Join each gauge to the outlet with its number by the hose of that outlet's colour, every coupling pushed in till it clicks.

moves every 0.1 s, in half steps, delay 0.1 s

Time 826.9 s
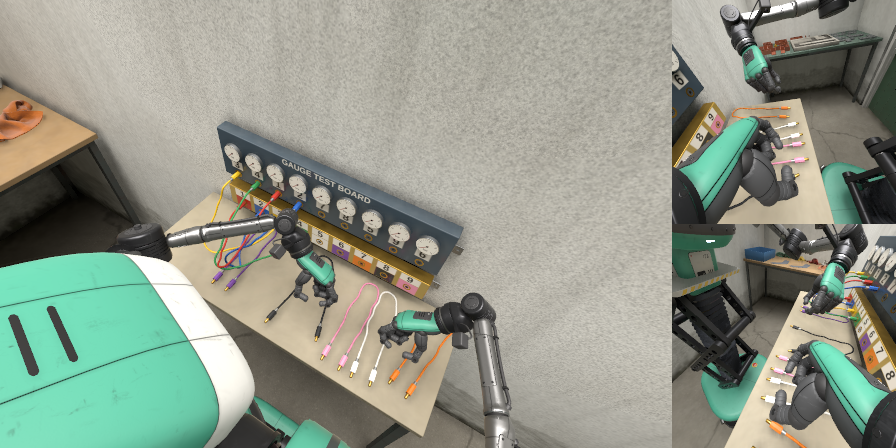C551 R552706316478588458411499546015t517525606i517568607m506543574r490540566l478539559e570655247 L504701341487588455404500528016t517474606i517432608m507456574r490460566l478461559e404669360

R496600498500480500500e485530531 L531568481
R496588498500486498500e484528529 L527556486
R496576500502490498500 L521544488
R498562500502494500500 L515532491
R498548500500496500500 L508520495
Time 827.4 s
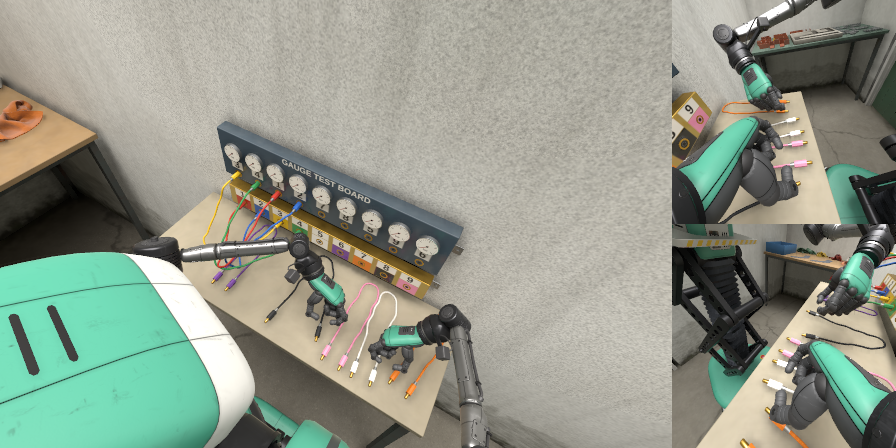C551 R551725316482588456407500537015t517525606i517568607m506543574r490540566l478539559e566663254 L509713338487588455404500527016t517474606i517432608m507456574r490460566l478461559e410674356

R500536500 L502506498500500500500
R500520500
hold
hold
hold
hold
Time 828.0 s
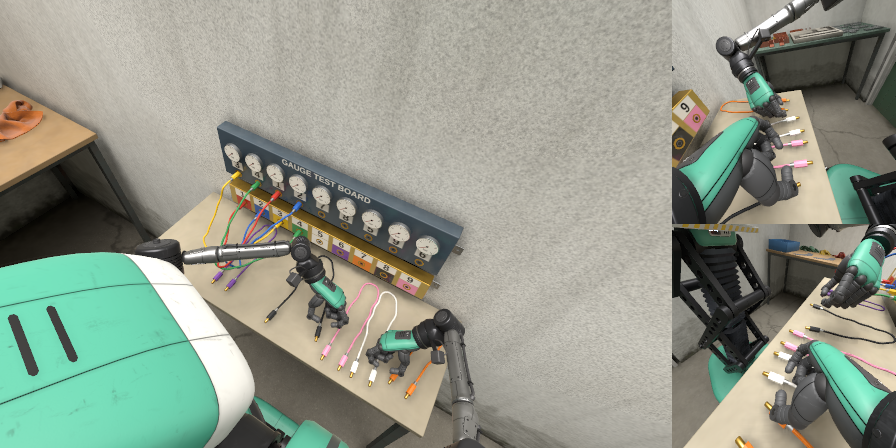C551 R551730316483588456407500536015t517525606i517568607m506543574r490540566l478539559e564665255 L510714337487588455404500527016t517474606i517432608m507456574r490460566l478461559e410674356

hold
R488510497502496500500
R473522494502492500500
R467532493500490500500
R469534494500490500500
R480534498
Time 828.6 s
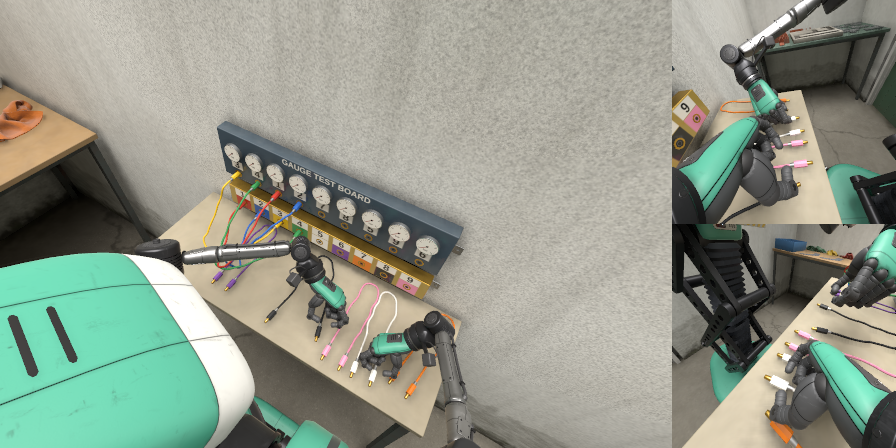C551 R546736315486588455405500530015t517525606i517568607m506543574r490540566l478539559e563667256 L510714337487588455404500527016t517474606i517432608m507456574r490460566l478461559e410674356

R488530499502496500500
R496524498
R498518498
hold
hold
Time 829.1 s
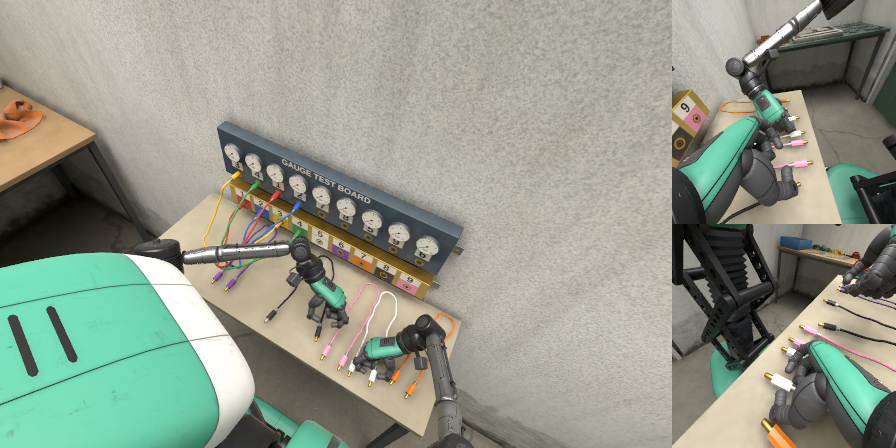C551 R544741315487589456404500529015t518525606i517568607m506543574r490540566l478539559e561669257 L510714337487588455404500527016t517474606i517432608m507456574r490460566l478461559e410674356

Rt499503499i500497499m500500499
Rt500509498i502491497m500500497r500500497l501501498
Rt502520492i504481490
R500500500t503529485i505475483m501500497r500500497l501501497
Rt503526486i504479486m501500497r500500497
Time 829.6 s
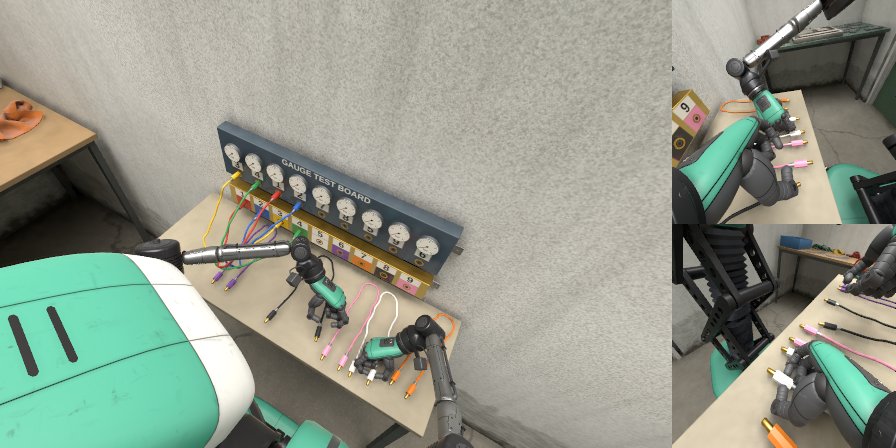C551 R544742315487589456404500529002t518534603i520559604m506544571r490540563l479540557e561670257 L510714338487588455404500527016t517474606i517432608m507456574r490460566l478461559e410674356

Rm500500497l500500498
Rt503520489i504482488m500500497r500500497l500500498
Rt502515492i503484490m500500497l500500498
Rt502511494i503487492m500500497r500501497l500501498
Rt501507497i502491495m500500497l500501498
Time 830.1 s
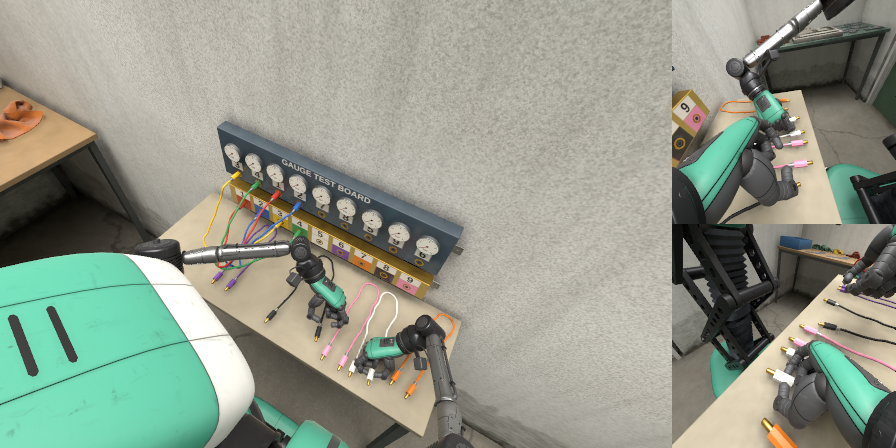C551 R544741315487589456404500529001t518535604i519560605m506544565r490541559l478541553e561670257 L510714338487588455404500527016t517474606i517432608m507456574r490460566l478461559e410674356

Rt501507496m500500497r500501497l500501498
R498498500m500501498l500501498
R498494500t502513494i502485493r500501498
R500486498
R504476498
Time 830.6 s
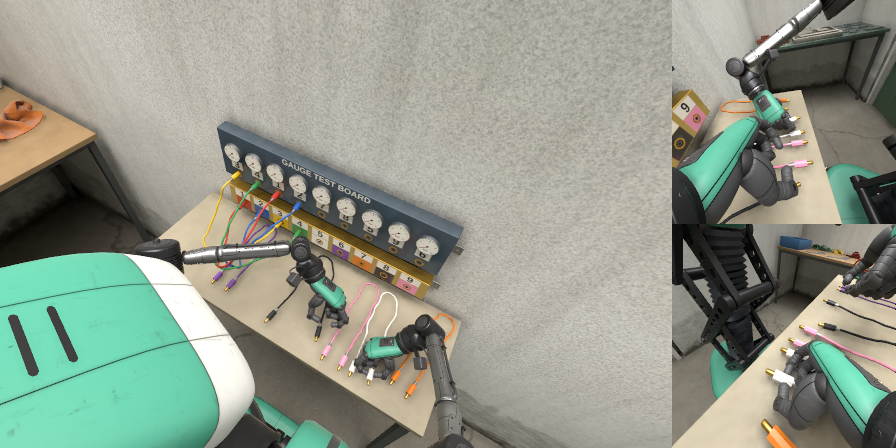C551 R544740315487589456404500529002t518535604i518560606m506545562r490542556l478542551e561669257 L510714338487588455404500527016t517474606i517432608m507456574r490460566l478461559e410674356

R512470497 L502500498500502500500
R528464494 L515504491500508500500
R543462488498500500500e517474491 L531510483500516500500
R557468483 L552516472500522500500
R563476481t501513494i503487493r500501500 L567520464500528500500
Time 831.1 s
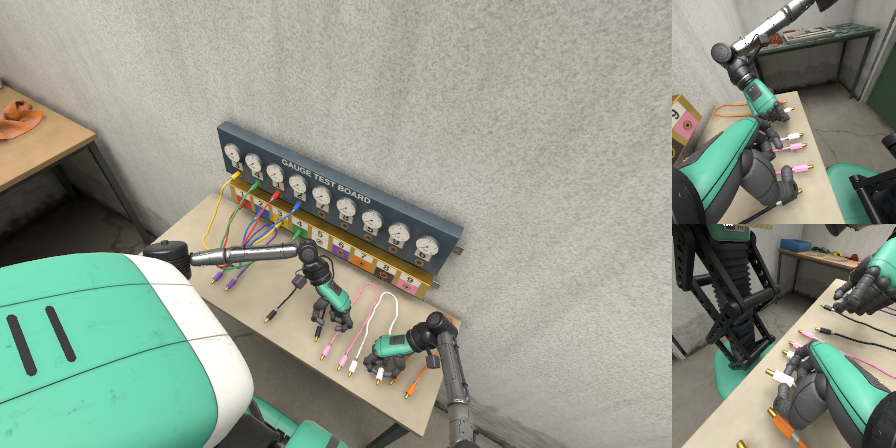C551 R554731312487589455404500529002t518535604i519560607m506545562r490542556l478542551e565664254 L517716333482588456408500539016t517474606i517432608m507456574r490460566l478461559e419674354

R559484483 L575526458500530500500
R553488486t502512495 L573530460502530500500
R541492489 L557540465502524500500e595476462
R529494492i494490494 L540544475500516500500e574472470
R514496497t505514493i495488493 L519544488500510500500e546480478
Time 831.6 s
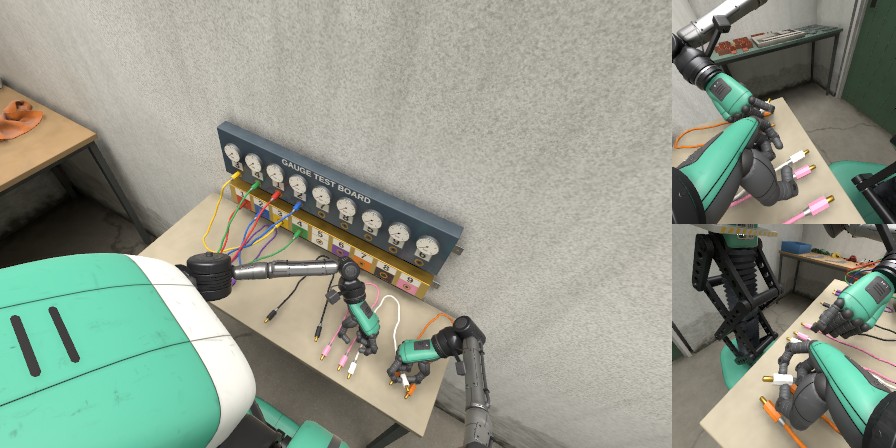C551 R565729309486588455404500529001t515535605i523558607m506545562r490543556l478542551e566662254 L531725325473588461418500557016t517474606i517432608m507456574r490460566l478461559e445670345

R504498500t505516491i498485491 L508536497e529488486
Rt505518489i504483489 L502522502
Rt504519488
Rt504522487i504479487 L500502500502500500500
Rt504523486i505479486
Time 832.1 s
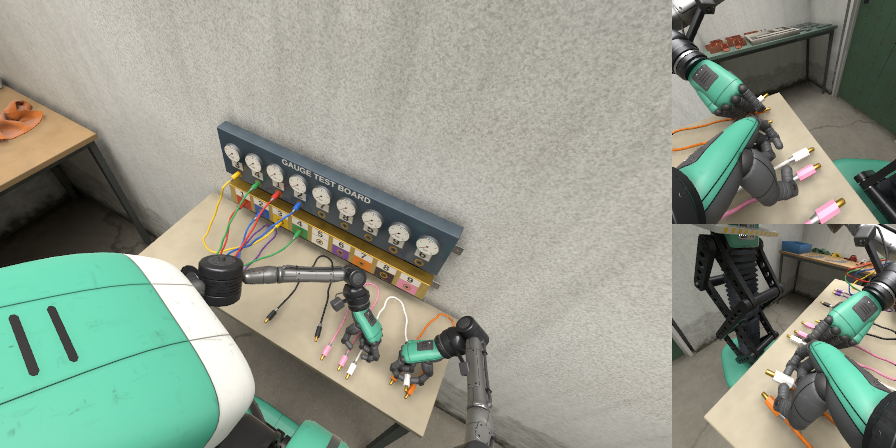C551 R565729309486588455404500529001t517535605i519559607m506545562r490543556l478542551e566662255 L532730325472588462419500559016t517474606i517432608m507456574r490460566l478461559e449668343

Ri505478485
hold
Rt504522487i505479486
hold
Rt504521488i505480487
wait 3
Rt503520489i504481488
hold
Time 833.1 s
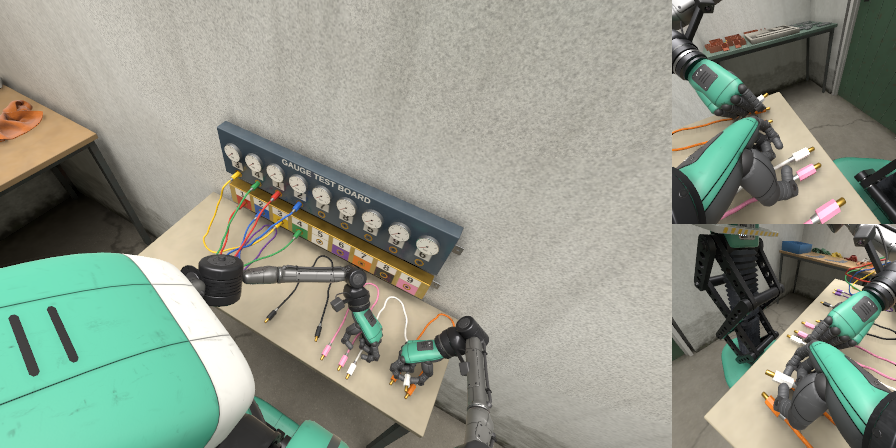C551 R565729309486588455404500529002t517535605i518559607m506545562r490543556l478542551e566662255 L532730325472588462419500559016t517474606i517432608m507456574r490460566l478461559e449668343

hold
Rt504521488i504480487
hold
hold
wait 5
L499506482506500496500e483504511
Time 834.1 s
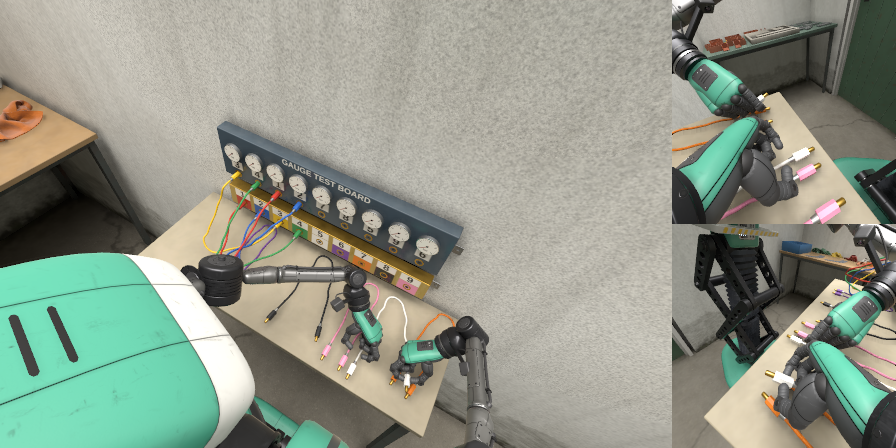C551 R565729309486588455404500529002t517535605i519559607m506545562r490543556l478542551e566662255 L532730325472588462419500559016t517474606i517432608m507456574r490460566l478461559e449668343

L497514464513502491500e472506520
L494524456515502489500e471510516
L495528464511502489500e480512506
L496530478507502493500e492514497
L499526490
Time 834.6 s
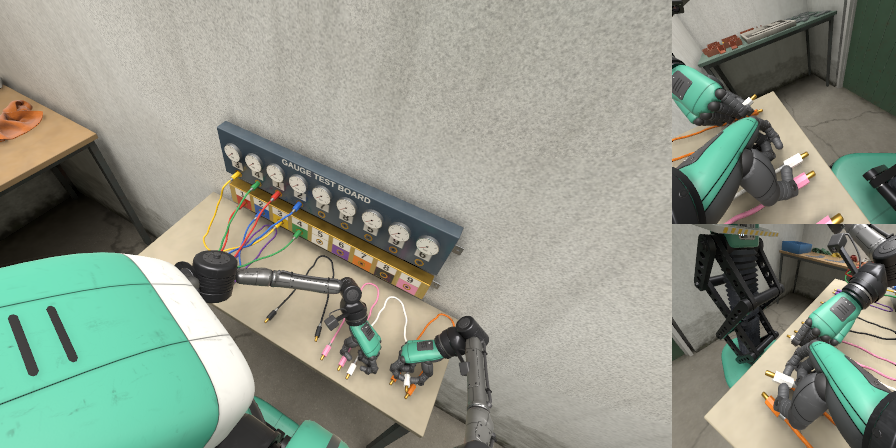C551 R565729309487588455404500529002t517535605i519559607m506545562r490543556l478542551e566662255 L531735318478593471420500560016t517474606i517432608m507456574r490460566l478461559e444670345

L507516493
L515506493
L517506489
L515506489498500500500t499500501
L509510493493500507500
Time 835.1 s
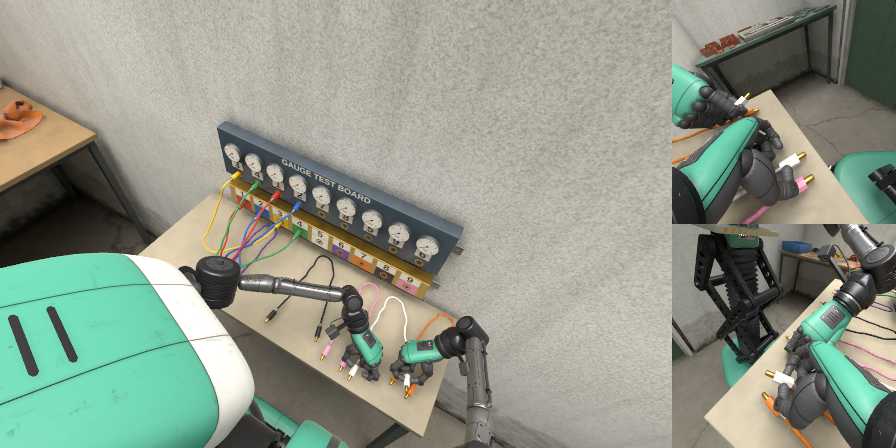C551 R565729308487588455404500529002t517535605i519559607m506545562r490543556l478542551e566662255 L534738315479594472420500560016t518475606i517432608m507456574r490460566l478461559e448671342

L502516498485500511500
L496520500485500511500
L492524501489500507500t498499500
L492524501492500503500
Lt496498500
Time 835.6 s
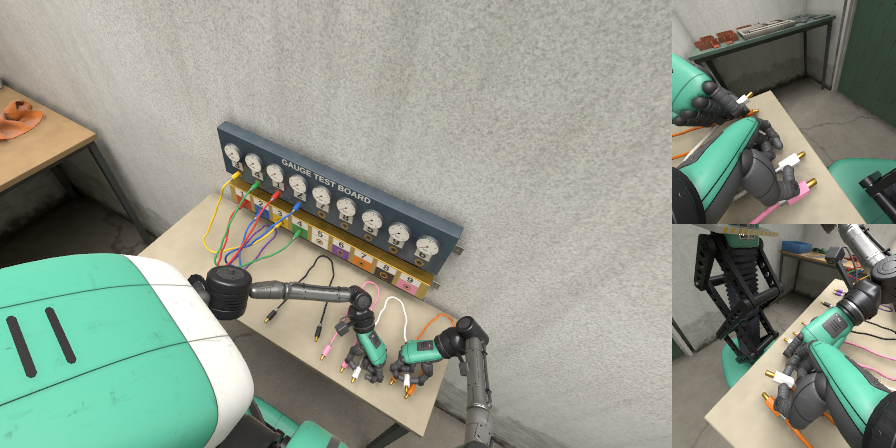C551 R565729308487588455404500529002t517535605i519559607m506545562r490543556l478542551e566662255 L536738315471589465420498560016t520475607i517432608m507456574r490460566l478461559e455669335

L490522499
Lt495498499
Lt494498499
hold
hold
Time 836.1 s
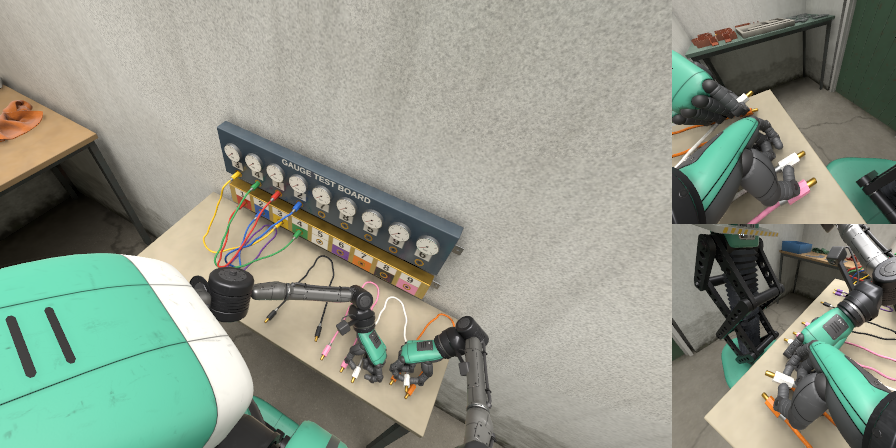C551 R565729308487588455404500529002t517535605i519559607m506545562r490543556l478542551e566662255 L535738315470589465420497561016t519475607i517432608m507456574r490460566l478461559e455669335

Lt494497499
hold
Lt493497499
hold
hold
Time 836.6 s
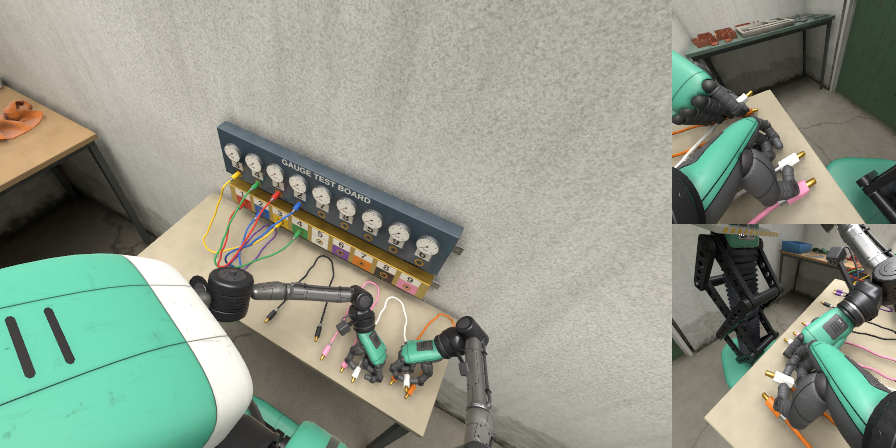C551 R565729308487588455404500529002t517535605i519559607m506545562r490543556l478542551e566662255 L535738315470589465420497560016t518474606i517432608m507456574r490460566l478461559e455669335

Lt493498499
hold
Lt494499500
L490520503
L488506499498498494500t494500501
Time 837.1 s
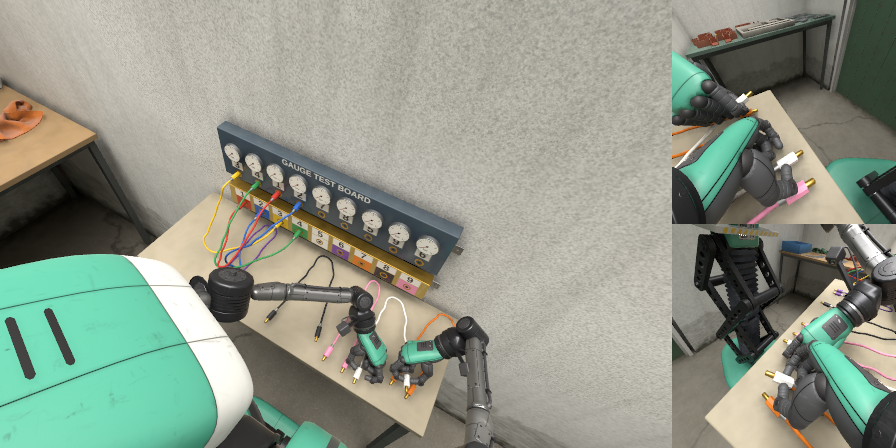C551 R565729308487588455404500529002t517535605i519559607m506545562r490543556l478542551e566662255 L536738315470589465420497560014t517473605i517432608m507456574r490460566l478461559e455669335

L483494493499496492500
L474492482503494488500t495501501
L472498472505494484500e429520544
L473510470505494486500t501501500
L482520477503496492500t502501500
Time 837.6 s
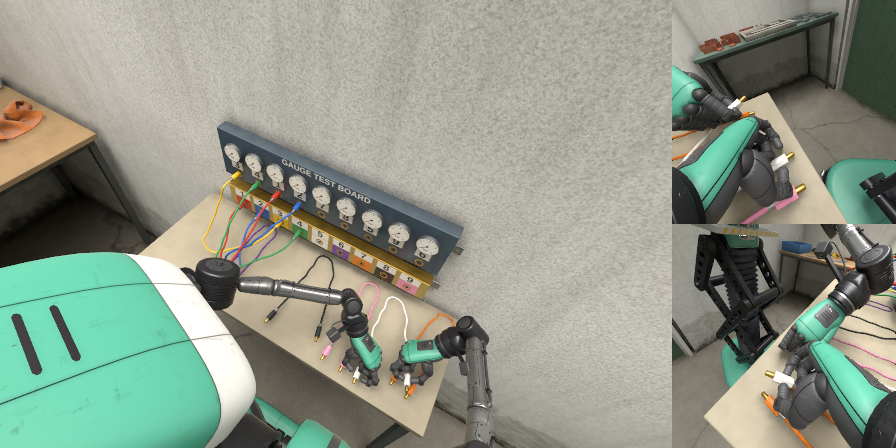C551 R565729309487588455404500529002t518535605i519559607m506545562r490543556l478542551e566662255 L531737311479592468418501557014t511473606i517432608m507456574r490460566l478461559e442673345

L489530489t503502500
L494532500t502502500
L503518512498500498500t503501500
L504516522m499500502
L506514528m499500503r499499502
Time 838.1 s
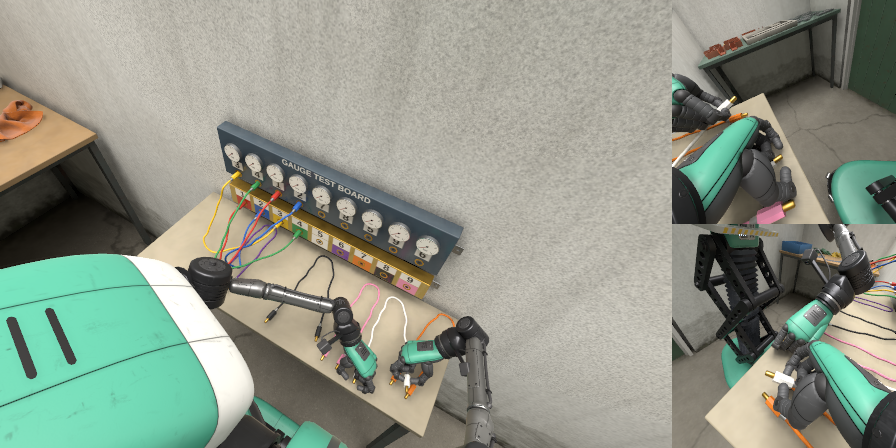C551 R565729308487588455404500529002t518535605i519559607m506545562r490543556l478542551e566662255 L531741310482593469418503557016t517475606i517432608m507456571r490460565l478461559e441674344

L506514530
L506514530
L506516528496500504500m500501505
L502522520487500511500t500500501m500501506
L497528510479500516500
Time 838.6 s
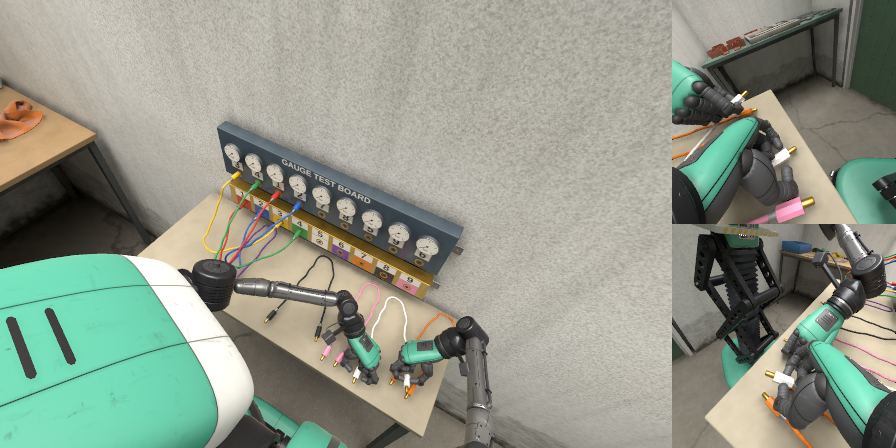C551 R565729308487588455404500529002t518535605i519559607m506545562r490543556l478542551e566662255 L534741315480592466418503557014t519474605i517432607m506457573r490459566l478461559e446673341

L494526502483500513500
Lt497501502m500499505
Lt496501502
Lt495500502
Lt494500502i499499502
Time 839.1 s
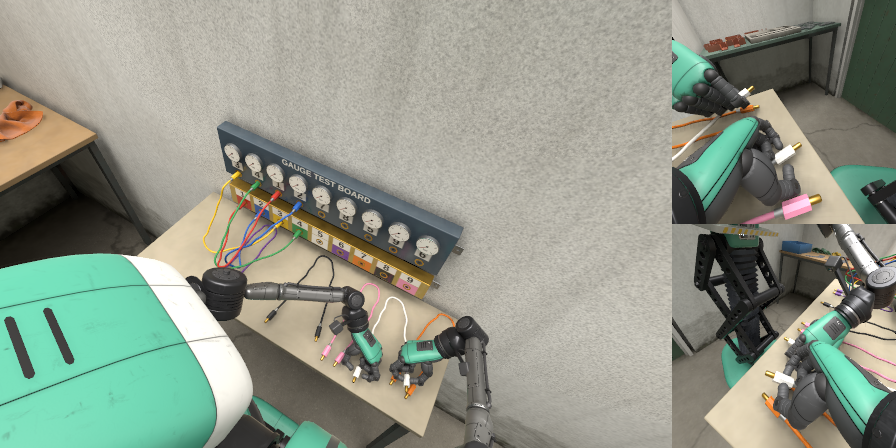C551 R565729308487588455404500529002t518535606i519559607m506545562r490543556l478542551e566662255 L534741315476588460418503557014t520474605i517433607m506457573r490459566l478461560e451672337

Lt494501502
Lt493501502
hold
Lt492501502i499498502
hold
Lt491501502
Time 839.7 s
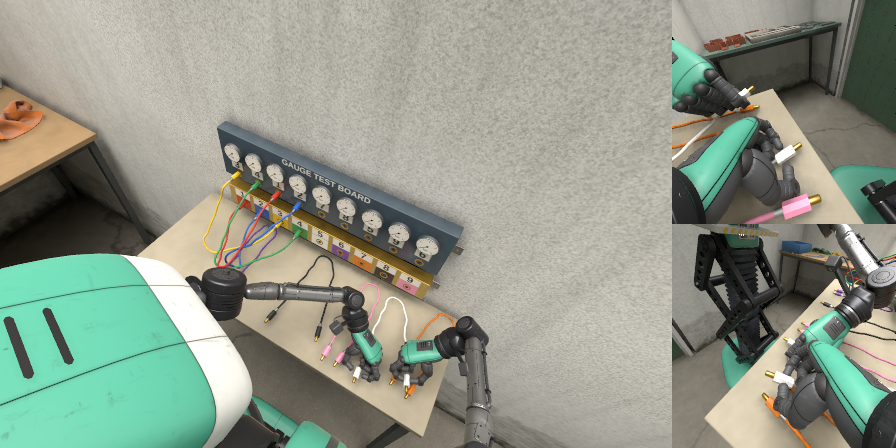C551 R565729308487588455404500529002t518535606i519559607m506545562r490543556l478542551e566662255 L534741315475588460417503556014t520474606i517433607m506457574r490459566l478461560e451672337

hold
Lt490501502
Li499497502
Lt489501502
L492524501t493499502i500501502m500500499
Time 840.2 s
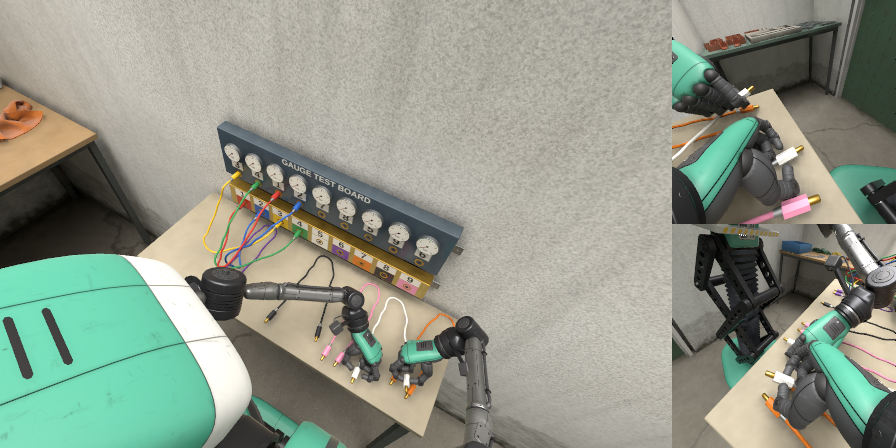C551 R565728308487589455404500529002t518535606i519559607m506545562r490543556l478542551e566662255 L534741315475588460417502556014t519473606i517432607m506456577r490459566l478461559e451672337

L492520501t497493501i501507501m500500497
L492516501t499491500i501505499r500500499
L494514500t500482493i503516492m500501497r500500497l501499498
Lt502472484i505524483m500500497
L498510496t502471482i505524482m500500497r500500497l501500497
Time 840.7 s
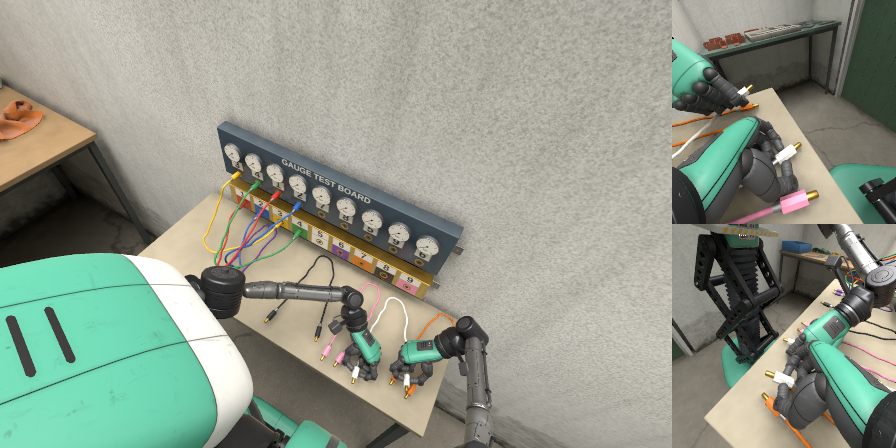C551 R565729309487588455404500529002t518535606i519559607m506545562r490543556l478542551e566662255 L533741316475588460417502556002t520466604i519440605m506456573r490459564l479460558e450673338

Lt502472482i505525482m500500497r500500497l501500498
Lt502473482m500500497l501500498
Lm500500497r500500497l500500498
Lm500500497l500500498
hold
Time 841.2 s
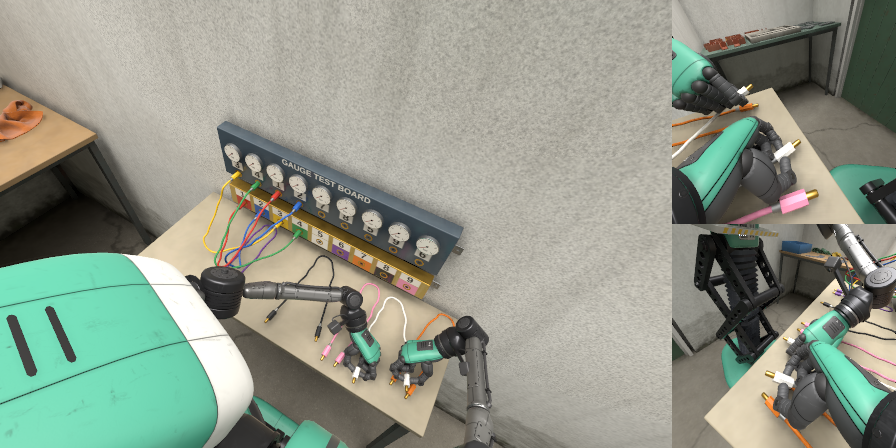C551 R565729309487588455404500529002t518535606i519559607m506545562r490543556l478542551e566662255 L533741316476588460417503556001t520463603i519440605m506455568r490460561l479460555e450673338

L498504498m500500497r500499497l500499498
L498496498
L500480498
L500462500500500500500t503476483m500500498r500499498l500499498e486484527
L500452502t502479486i505524484m500500497r500499498e487474535
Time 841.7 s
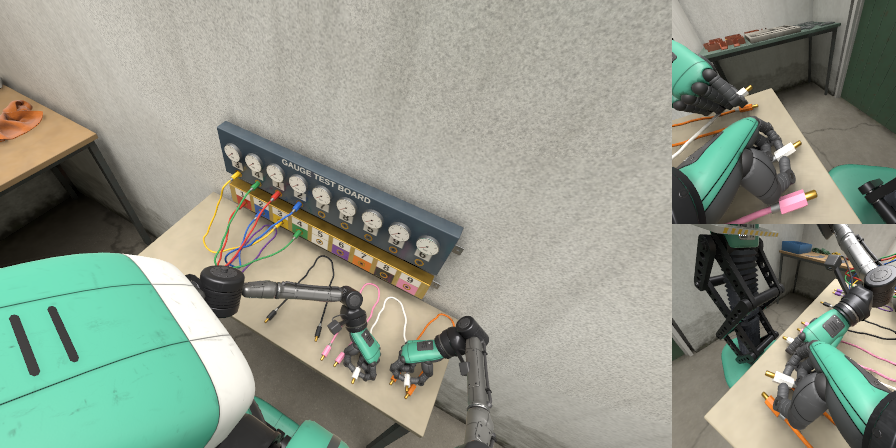C551 R565729309486588455404500529002t518535606i519559607m506545562r490543556l478542551e566662254 L533739315475588460418502557000t520462604i519439606m506455564r490459557l478459552e448672341

L498458500t501483489i504520487r500499498l500499498e490478529
L500474500t500487492i503517490m500499497r500499498l500499498
L500490500t500490495i502513493
Lt501490495i502512493m500499500r500499499
hold
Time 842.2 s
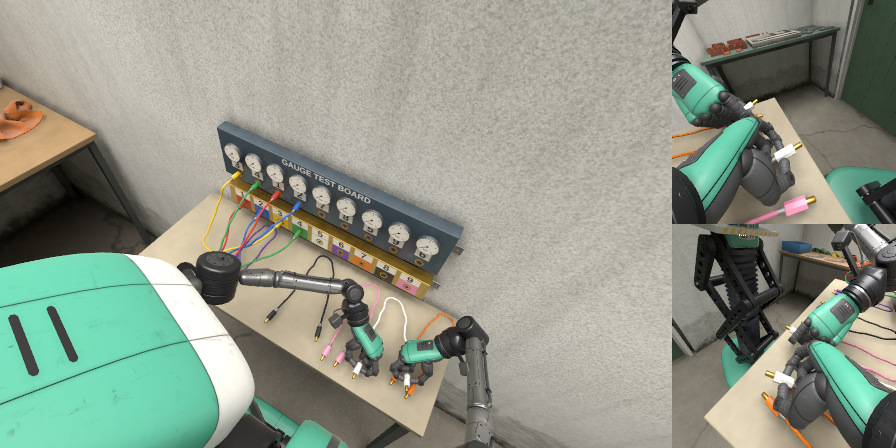C551 R565729309486588455404500529002t518535606i519559607m506545562r490543556l478542551e566662255 L533732316475588460417502556003t518464604i518440606m506454560r490457554l478458549e446669344

Lm500501502r500499501l501500501
Rt502520488
hold
hold
hold
hold
